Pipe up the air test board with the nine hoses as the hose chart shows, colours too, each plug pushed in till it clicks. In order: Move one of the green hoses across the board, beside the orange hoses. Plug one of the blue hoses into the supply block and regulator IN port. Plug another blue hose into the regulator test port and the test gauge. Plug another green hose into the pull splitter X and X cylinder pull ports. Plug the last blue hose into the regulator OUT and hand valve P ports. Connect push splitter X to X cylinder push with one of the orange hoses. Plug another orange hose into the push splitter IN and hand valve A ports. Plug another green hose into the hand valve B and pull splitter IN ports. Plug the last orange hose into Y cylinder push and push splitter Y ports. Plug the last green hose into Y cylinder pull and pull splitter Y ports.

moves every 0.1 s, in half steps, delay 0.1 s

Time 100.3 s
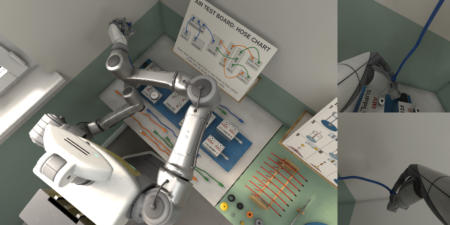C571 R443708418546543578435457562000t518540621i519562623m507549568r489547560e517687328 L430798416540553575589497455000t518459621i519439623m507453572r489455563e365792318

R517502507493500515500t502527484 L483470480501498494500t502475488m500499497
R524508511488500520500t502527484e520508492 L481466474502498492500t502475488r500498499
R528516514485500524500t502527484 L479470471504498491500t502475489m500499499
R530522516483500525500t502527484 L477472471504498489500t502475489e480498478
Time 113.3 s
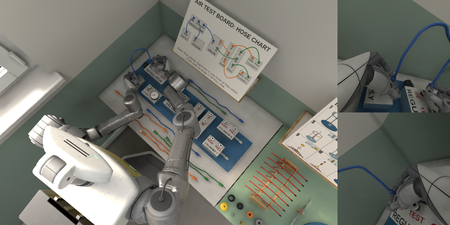C571 R452805429407527526529508595000t518540621i519562624m507549568r489547560e502746317 L433810412546552572585498447000t518459620i519439622m507452568r489453560e364793311

Rt500526486 Lt501476490
R503506494t500526486 L500504498t501476490
R501498494t500526486 L500498498497500504500t501476490
R499494496t500526486i505476485 L500494498495500505500t501476489
R497494504t500526486 L502494502t501476489
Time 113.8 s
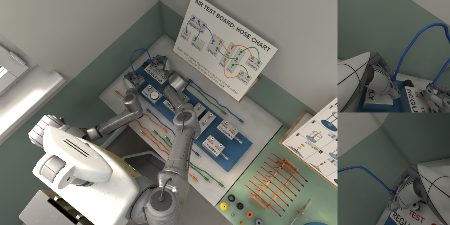C571 R452805428407527526529508595000t518540621i519562624m507549568r489547560e503746317 L433809412546553571585498447000t518460621i519439622m507452568r489453560e364793311

R495494505t500526486 L499496504t501476489
R495496503t500526486 L500498502t501476489
R496498497t499526486 L500502500t501476489
R499500494500500498500t499526486 L500504498t501476489
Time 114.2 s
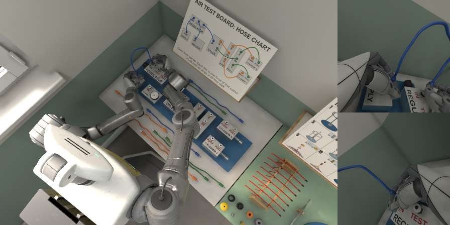C571 R451804430407527526529508595000t518540621i519562623m507549568r489547560e500745318 L433809413545555570585499447000t518460621i519439622m507452568r489453560e364793312

R501502494501500496500t499526486 L501506496t501476489
R501504496499500496500t499526486 L501508496t501477490i505523485
R497502493499500496500t499526486 L500508498t502480491i504518489
R499502494t499526486 Lt501484494i503514493m500499499
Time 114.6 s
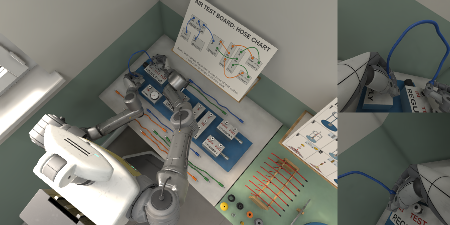C571 R451805430408529526529507595000t518540621i519562623m507549568r489547560e499745318 L433811413545555570585499447000t519455619i520445620m507452568r489453560e365793311

Rt499526487 Lt501489496i502510495
Rt499526487 Lt501486494i503513493
Rt499526486 Lt501485493
R501502494498500498500t499526486 Lt501487495i502512494
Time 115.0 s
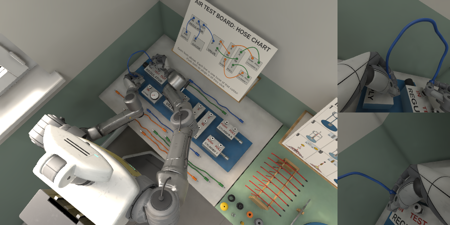C571 R451805430408530526529507595000t518540621i519562623m507549568r489547560e499745318 L433811413545555570585499447000t519455620i520445621m507451567r489453560e365793311

R503502493498500491500t499526487 Lt501485493i503514492
R504498491495500485500t499526487 Lt501485493
R506498489494500478500t499526487 Lt501489496i501510495
R506498489492498476500t499526486 Lt501490496
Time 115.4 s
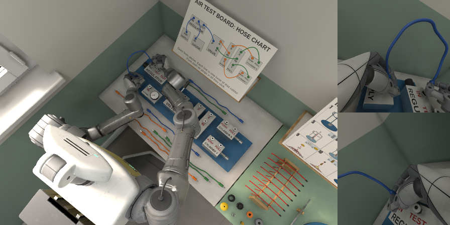C571 R451805430410536525530507595000t518540621i519562623m507549568r489547560e503744318 L433812413545555570585499447000t519455621i520445621m507451567r489453560e365793311

R504498491492498476500t499526486 Lt501490496i502509496
R504498491492498478500t499527486 Lt501489496i502510495
R504500491494498478500t499527486 Lt501488495m500500501
R505500493496498481500t500527486 Lt501485494i501514492
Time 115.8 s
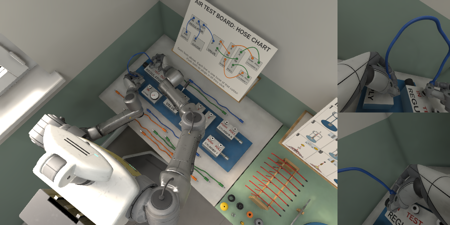C571 R451806429417551522530507595000t518539621i519561623m507549568r489547560e509745315 L433812413545555570585499447000t519455621i521444622m507451567r489453560e364793311

R505500493495500485500t500527486 Lt502482492i502517490
R507500493496500489500t500527486 Lt502480490i503519487
Rt500527486 Lt503477488i504522485
Rt499527486 Lt503474486i505524482
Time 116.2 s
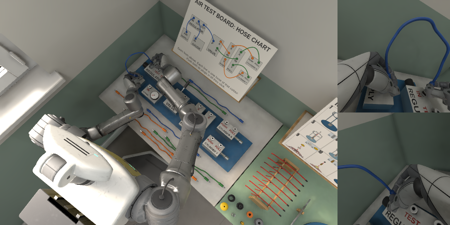C571 R452806429423560520530507595000t518539621i519562623m507549568r489547560e509746315 L433812413545555570585499447000t519454621i520444623m507451568r489453560e365793311

Rt499527486 Lt503474486
Rt499527486 Lt503475486
Rt499527486 Lt503475486
R507502495500500502500t499527486 Lt503475486
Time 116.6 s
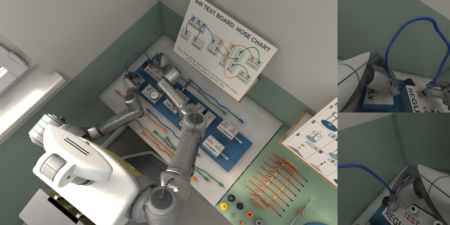C571 R452806429423560519529507595000t518539621i519562623m507549568r489547560e509746315 L433812413545555570585499447000t519454621i520445623m507451568r489453560e365793311

R507500495502500511500t499527486 Lt503475486
R507498493503500517500t499527486 Lt503475486
R505498493503500517500t500527486 Lt503475486
R507500495502502513500t500527485 Lt503475486
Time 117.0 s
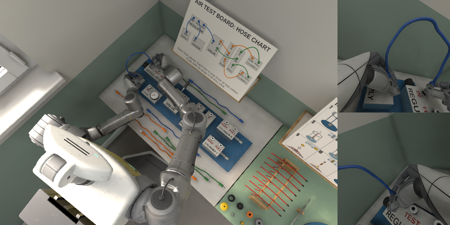C571 R452806429419555520528507596000t518539622i519562623m507549568r489547560e510744316 L433812413545555570585499447000t519454621i520445623m507451568r489453560e365793311

R505502495501502506500t500527485 Lt503475486
R505504495t500527485 Lt503475486
Rt500527486 Lt503475486
Rt500527486 Lt503475486
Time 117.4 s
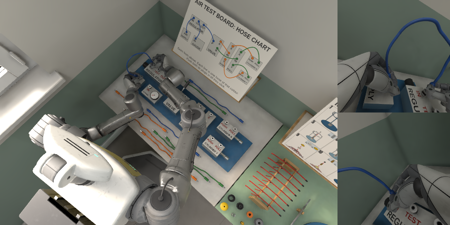C571 R452806429415549521529508596000t518539621i519562623m507549568r489547560e509741318 L433811413545555570585499447000t519454621i520445623m507451568r489453560e365793311

Rt500527485 Lt503475486
Rt500527485 Lt503475486
R503502494t500527485 Lt503475486
R503510493t500527485 Lt503475486
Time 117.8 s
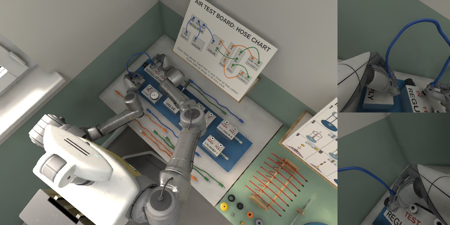C571 R452806429416549521529508595000t518539622i519562623m507549568r489547560e508741318 L433812413545555570585499447000t519454621i520445623m507451568r489453560e365793311

R503516493t500527485 Lt503475486
R503520494t500527485 Lt503475486
R503520494t499527485 Lt503475486
R503516494t499527485 Lt503475486
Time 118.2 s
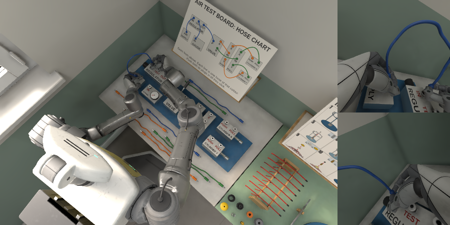C571 R452808429415549521528508596000t518539621i519561623m507549568r489547560e506740319 L433811413545555570585499447000t519454621i520445623m507451568r489453560e365793311

Rt503526488i505476484 Lt503475486
Rt503526488 Lt503475486
Rt503526488 Lt503475486
R501506494t503526488 Lt503475486
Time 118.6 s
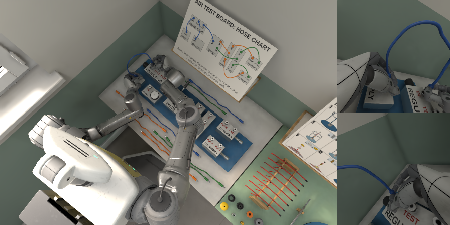C571 R452808429415549521529508596000t518539621i520561622m507549568r489547560e505740320 L433811413545555570585499447000t519454621i520445623m507451568r489453560e365793311

R501502494t503526488 Lt503475486
R501500494t503526488 Lt503475486
Rt503527488 Lt503475486
Rt503527488 Lt503475486
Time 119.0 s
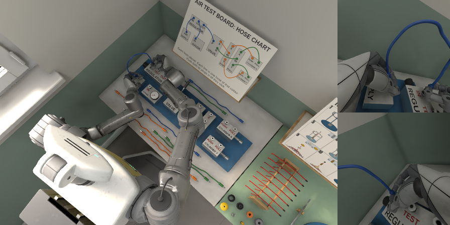C571 R452808429416549521529508595000t518539621i520561622m507549568r489547560e506740319 L433812413545555570585499447000t519454621i520445623m507451568r489453560e365793311

Rt503527488 Lt503475486
Rt503526487 Lt503475486
Rt503526487 Lt503476487i505523483m500501500r500501500
Rt503526487 Lt501487493i503513491m500502503r500502503
Rt503526488 L501498496500500498500t498505499i499495498m500504506r500501505
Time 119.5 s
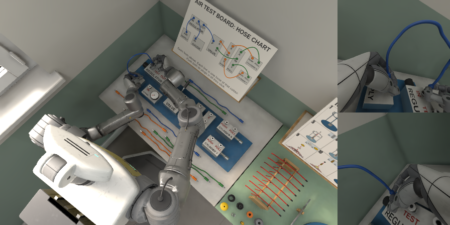C571 R452808429416549521529508595000t518539621i520561622m507549568r489547560e506740319 L433812413545555570585499447000t519454621i520445623m507451568r489453560e365793311

Rt503526488 L500498498t497515501i498485501m500500508r500503508
Rt503527488 L500498498502500500500m500500507r500503508
Rt503526487 Li498490502r500501506
Rt503526487 L500498498500500500500m499500503
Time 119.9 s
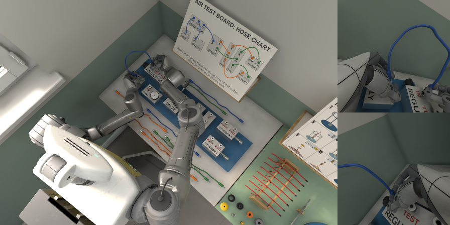C571 R452808429416549521529508595000t518539621i520561622m507549568r489547560e506740319 L433811413545554571585498447007t517466622i518432623m507453576r489457569e364793311

Rt503526487 Li500499500m499500503
Rt503526488 L500498498500500502500
Rt503526488 L500498500500500502500
Rt503526488 L498498500m500499501
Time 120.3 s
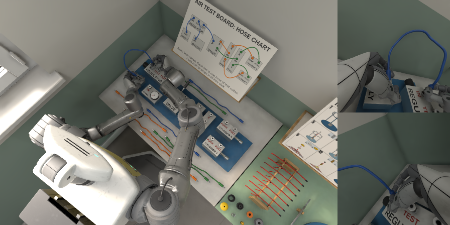C571 R452808429416549521529508595000t518539621i520561622m507549568r489547560e506740319 L433811413545555570585499447012t516469622i518429624m506454580r489456571e364793311

Rt503526487 L494498501500500498500
Rt503527487 L490496498503502494500i500501500
Rt503526487 L487494491509502485500
Rt503527488 L487492485515504476500
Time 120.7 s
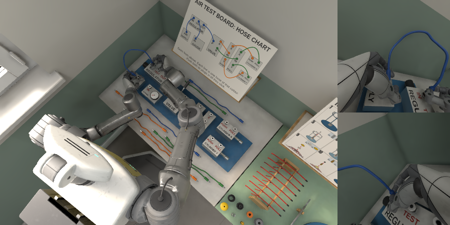C571 R452808429416549521529508595000t518539621i520561622m507549568r489547560e506740319 L432811413547553571584497446012t516469622i518429624m506453580r489456571e363793311

Rt503527488 L487492483520504471500e473498462
Rt503526487 L491494486519504473500m501500501e489500453
Rt503526487 L494496487517502477500e501502455
Rt503526487 L498498489512502482500i500501499e499500473
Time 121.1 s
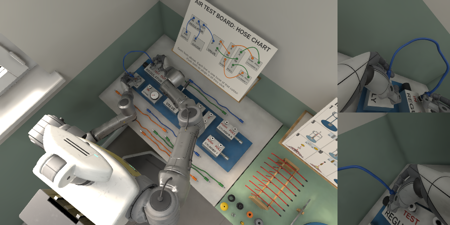C571 R452808429416549521529508595000t518539621i520561622m507549568r489547560e507740319 L430809411557534575582489443012t516469622i518429624m507453581r489456571e358792303

Rt503526487 L497498493m499500500
Rt503526487
Rt503526487 Lm499500499
Rt503526487 Li499501500
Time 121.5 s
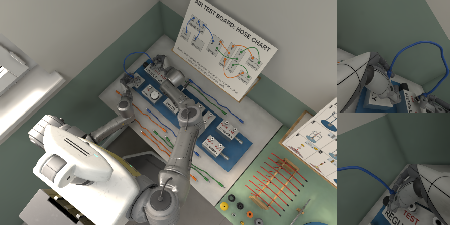C571 R452808429416549521529508595000t518539621i520561622m507549568r489547560e506740319 L429809410559528576580486442012t516469622i518430623m507453581r489456571e358792299

Rt503526487
Rt503526487
Rt503526487 Li499500500
Rt503526487
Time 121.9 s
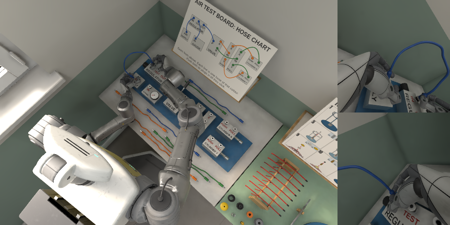C571 R452808429416549521529508595000t518539621i520561622m507549568r489547560e506740319 L429809410559528576580486442011t516469622i518430623m506453580r489456571e358792299

Rt503526487 Li500499500
Rt503526487
Rt503526487
Rt503526487
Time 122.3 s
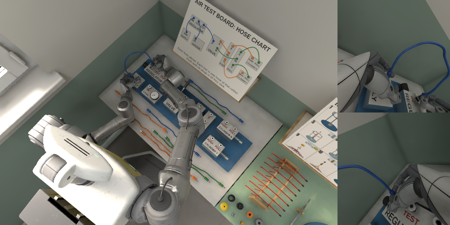C571 R452808429416549521529508595000t518539621i520561622m507549568r489547560e506740319 L429809410559528576580486442012t516469622i518429624m506453580r489456571e358792299

Rt503526487
Rt503526487
Rt503526487
Rt503526487
